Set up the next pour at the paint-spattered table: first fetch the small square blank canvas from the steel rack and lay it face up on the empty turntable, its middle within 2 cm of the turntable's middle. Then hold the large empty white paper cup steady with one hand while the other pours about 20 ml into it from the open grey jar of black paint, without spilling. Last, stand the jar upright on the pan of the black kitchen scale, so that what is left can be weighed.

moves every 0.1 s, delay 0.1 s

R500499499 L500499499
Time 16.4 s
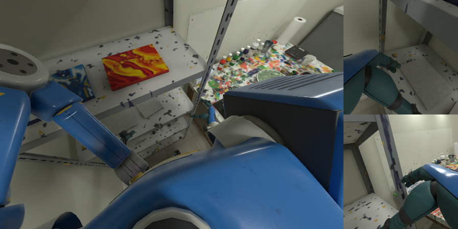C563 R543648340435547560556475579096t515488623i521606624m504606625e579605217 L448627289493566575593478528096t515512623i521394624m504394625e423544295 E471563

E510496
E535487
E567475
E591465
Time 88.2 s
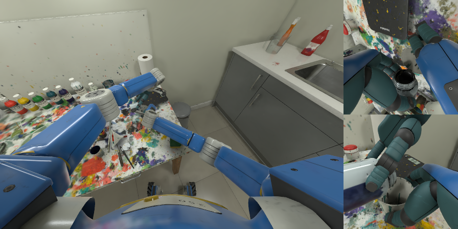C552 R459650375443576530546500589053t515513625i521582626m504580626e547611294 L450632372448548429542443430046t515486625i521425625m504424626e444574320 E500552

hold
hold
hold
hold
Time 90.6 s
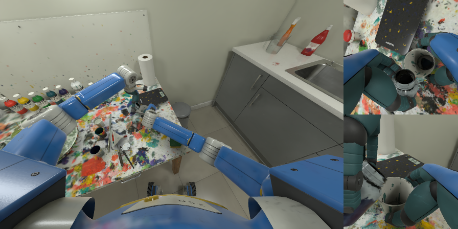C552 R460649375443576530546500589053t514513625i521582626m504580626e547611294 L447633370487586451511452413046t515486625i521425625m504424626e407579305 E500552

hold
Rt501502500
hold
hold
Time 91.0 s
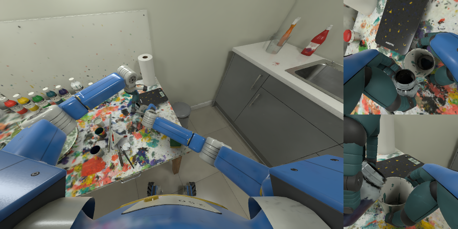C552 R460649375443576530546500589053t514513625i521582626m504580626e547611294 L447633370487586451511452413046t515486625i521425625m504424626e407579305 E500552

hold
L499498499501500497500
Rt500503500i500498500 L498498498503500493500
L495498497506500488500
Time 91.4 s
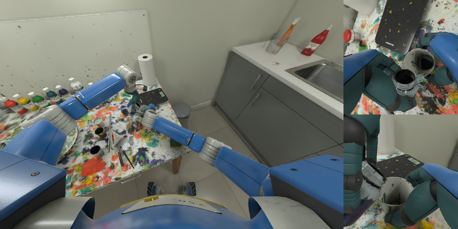C552 R460649375443576530546500589053t515513625i521582626m504580626e547611294 L447633370489587451509452413046t515486625i521425625m504424626e405579303 E500552

L495497496508500485500
L494496498509500483500
Rt500502500i500499500 L495495502509500483500
Rt500501500 L497495505509500483500
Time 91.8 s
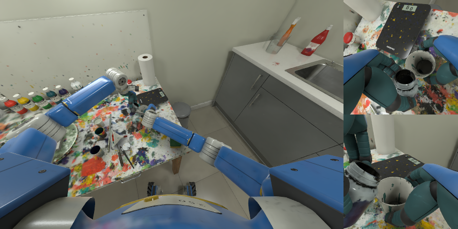C552 R460649375443576530546500589052t515513625i521581626m504580626e547611294 L445633370507592461500461408046t515486625i521425625m504424626e397583294 E500552

Rt500499500i500501500m500501500 L498495507509500482500
Rt500497500i500503500m500504500 L499495508509500482500
Rt500499500i500501500m500501500 L499495511509500482500
R503498498t500497500i500502500m500503500 L501496514509500483500
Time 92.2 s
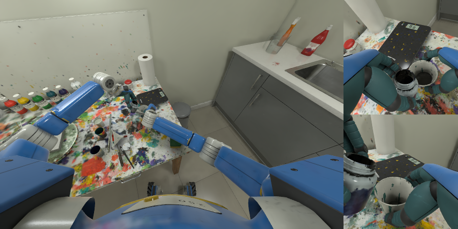C552 R460649375443576530546500589056t515511625i521583626m504582626e547611294 L445631374530591472492473404046t515486625i521425625m504424626e394587288 E500552

R506497497t500494500i500506500m500507500 L503497519509499483500
R512494493t500484500i500515500m500517500 L507498527508494486500
R518490490t500495500i500505500m500506500 L512500535507488489500
R525483487t500489499i500510499m500511499 L516501543507485492500
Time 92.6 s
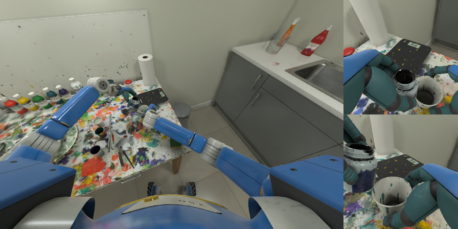C552 R463648374443577530546500589078t515501625i521594626m504593626e552613293 L447631384550585485493486401046t515486625i521425625m504424626e399592288 E500552

R530477485t500492499i500507499 L518501547507484493500
R533470482m500507500e533504496 L520501550507484493500
R533466482i500503500m500503500 L521503549506484493500
R530468484 L519505545506485494500
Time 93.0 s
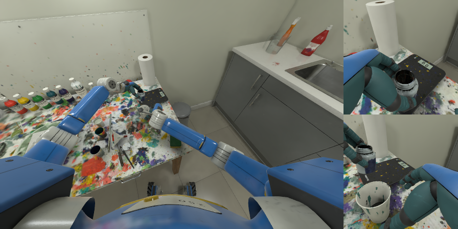C552 R474639368443576530546500589094t515492624i521601625m504601625e565616290 L454632403560580503512495401046t515486625i521425625m504424626e411594298 E500552

R525472486m500501500 L516507539506486494500
R518479489 L512512530505489496500
R513484492 L509518521503493498500
R507491495 L505524511
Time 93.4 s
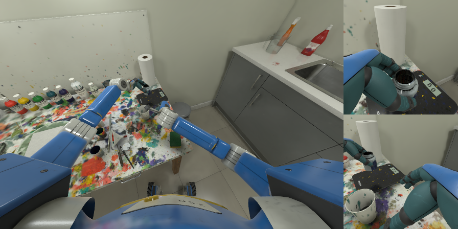C552 R483630363443576530546500589095t515492624i521602625m504602625e571616289 L459636419564575518528499404046t515486625i521425625m504424626e422594305 E500552

L503528504
L501525500
R500498499 L501518499
L501508499
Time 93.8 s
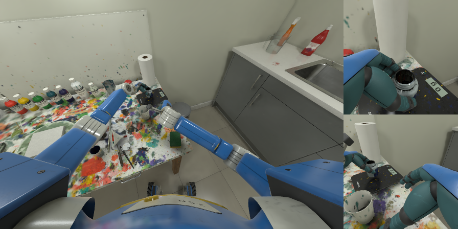C552 R484628362443576530546500589095t515492624i521602625m504602625e572616289 L460647421564575520530500405046t515486625i521425625m504424626e429594307 E500552

R501498499
Lt502489499m501505498
L500498498
hold
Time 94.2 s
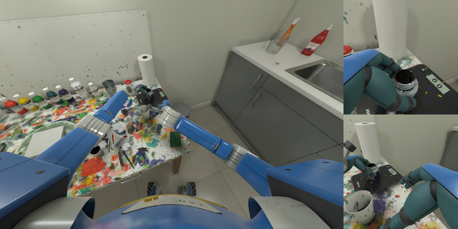C552 R484628362443576530546500589095t515492624i521602625m504602625e572616289 L460649421563575520530500405046t515486625i521425625m504424625e430594307 E500552

hold
L500499498
L500501498
L501503498
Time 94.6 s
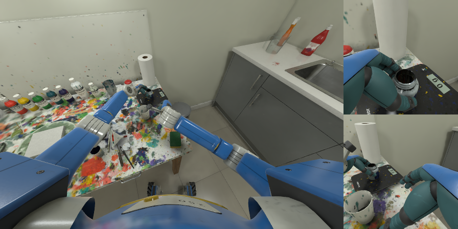C552 R484628362443576530546500589095t515492624i521602625m504602625e572616289 L460649421563575520530500405046t516486625i521425625m505424625e430594307 E500552

L501503499
L501504499
L501497498t499489498m500504499
hold
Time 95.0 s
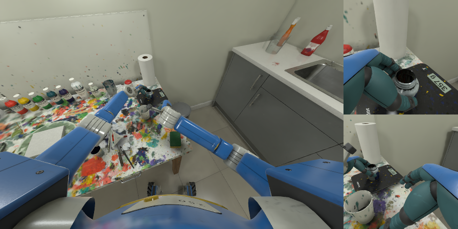C552 R484628363443576530546500589095t515492624i521602625m504602625e571616289 L460650422564574520530501405046t517486625i521425625m505425625e431594308 E500552

hold
hold
hold
hold
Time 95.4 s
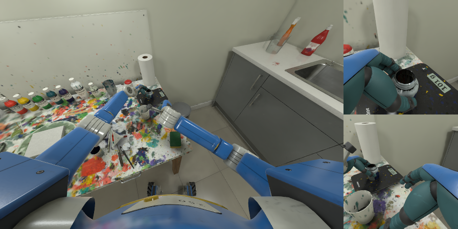C552 R484628362443576530546500589095t515492624i521602625m504602625e572616289 L460650421563575520530500405046t515486624i521425625m504425625e431594307 E500552

hold
Lt500491499i500505499m500503499
Lt500497500i500502500m500501500
Lt500501500i500499500m500499500
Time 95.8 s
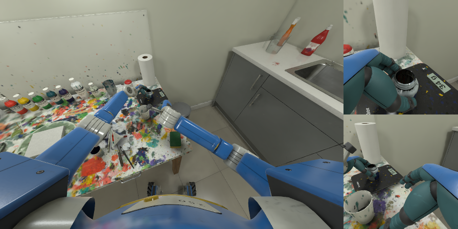C552 R484628362443576530546500589095t515492624i521602625m504602625e572616289 L460650421563575520530500405046t515486624i521425625m504424625e431594307 E500552

Lt500503500i500497500m500497500
Lt500505500i500495500m500495500
Lt500515500i500483500m500484500
Lt500511500i500485500m500486500
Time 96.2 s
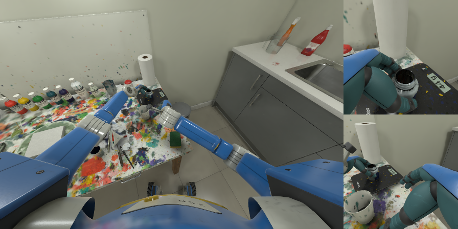C552 R484628362443576530546500589095t515492624i521602625m504602625e572616289 L460650421563575520530500405055t515490624i521420625m504420625e431594307 E500552

Lt500506500i500490500
Li500498500
hold
L499497498t500502500i500498500m500498501
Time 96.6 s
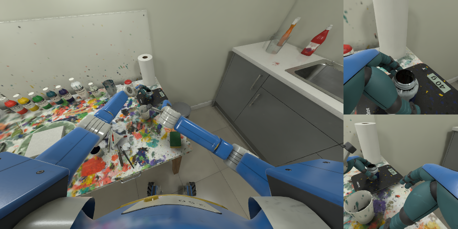C552 R484628362443576530546500589095t515492624i521602625m504602625e572616289 L460650421563575520530500405077t515499624i521407626m504408625e431594307 E500552

L494491497
L489484495t500504500i500496500m500496500
L486476493
L485470492t500503500i500497500m500496500
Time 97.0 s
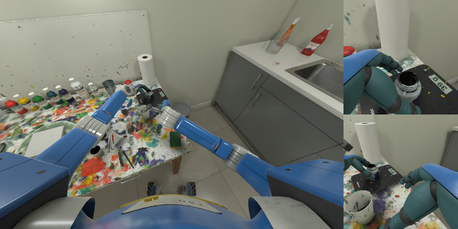C552 R484628362443576530546500589095t515492624i521602625m504602625e571616289 L457646420563575520530500405083t515502624i521404626m504404625e425595305 E500552

L484462490500500499500
L484458486t500502500i500498500m500498500
L482461478t500501500
L482468472
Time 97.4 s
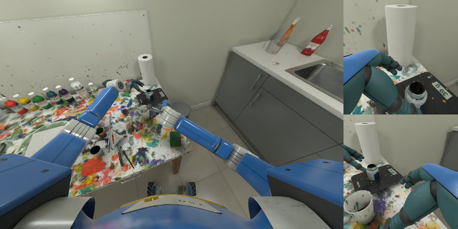C552 R484628362443576530546500589095t515492624i521602625m504602625e572616289 L450632416564574520530500405089t515505624i522401626m504401625e413595299 E500552

L483475472
L486479476
L490485481
L493488486
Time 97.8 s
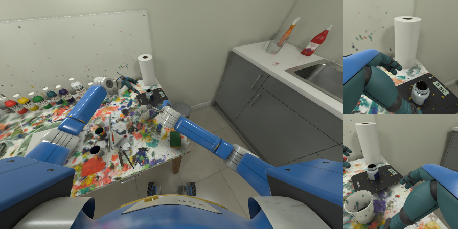C552 R484628362443576530546500589095t515492624i521602625m504602625e572616289 L444623406564574520530500405090t515505624i522401626m504401625e403595291 E500552

L497493492
hold
hold
hold
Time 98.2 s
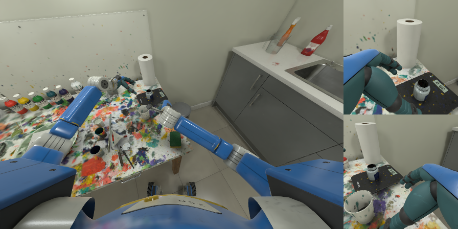C552 R484628362443576530546500589095t515492624i521602625m504602625e572616289 L442621403564574520530500405090t515505624i522401626m504401625e402595289 E500552

hold
hold
hold
hold
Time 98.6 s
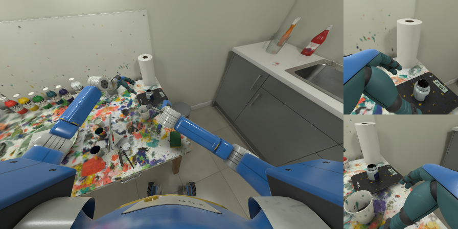C552 R484628362443576530546500589095t515492624i521602625m504602625e572616289 L442621403564574520530500405090t515505624i522401626m504401625e402595289 E500552

hold
hold
hold
hold
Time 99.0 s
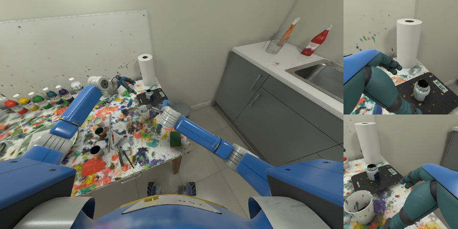C552 R484628362443576530546500589095t515492624i521602625m504602625e572616289 L442621404564574520530500405090t515505624i522401626m504401625e402595289 E500552

hold
hold
hold
hold
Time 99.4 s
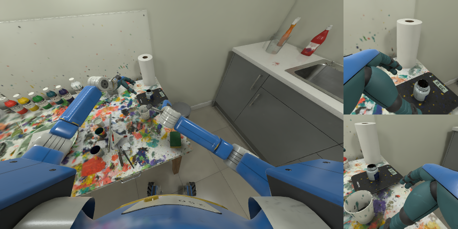C552 R484628362443576530546500589095t515492624i521602625m504602625e572616289 L442621404564574520530500405090t515505624i522401626m504401625e402595289 E500552

done
